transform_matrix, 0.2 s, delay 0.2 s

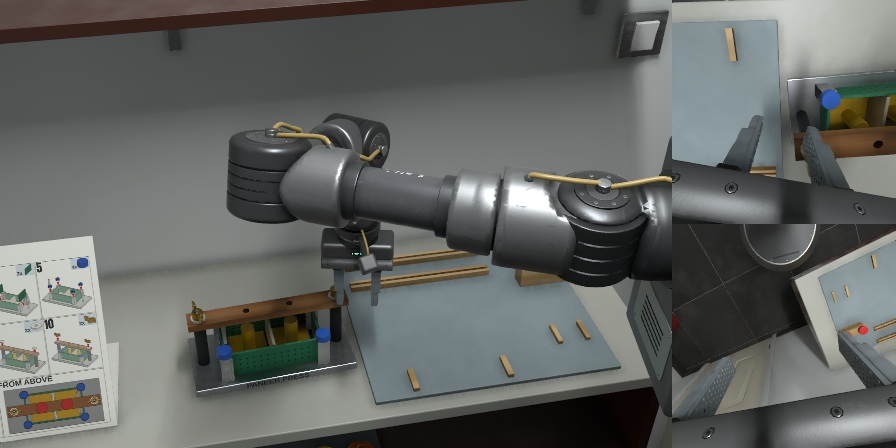R 381 -62 451, 0 0 -100, 0 100 0, 110. L 371 515 133, 0 0 -100, 5 100 0, 44. Base. Camera -713 527 1066, 81 2 -59, 1 -100 -1
right matrix: -1.000 0.000 -0.001 0.381 0.000 1.000 0.001 -0.062 0.001 0.001 -1.000 0.451; gripper: 0.110
left matrix: -0.998 0.055 0.003 0.371 0.055 0.998 -0.001 0.515 -0.003 0.000 -1.000 0.133; gripper: 0.044
base: 0.000 0.000 0.000

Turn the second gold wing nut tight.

right matrix: -1.000 0.000 -0.001 0.381 0.000 1.000 0.001 -0.062 0.001 0.001 -1.000 0.450
left matrix: -0.986 -0.169 0.005 0.391 -0.169 0.986 -0.001 0.541 -0.004 -0.001 -1.000 0.133
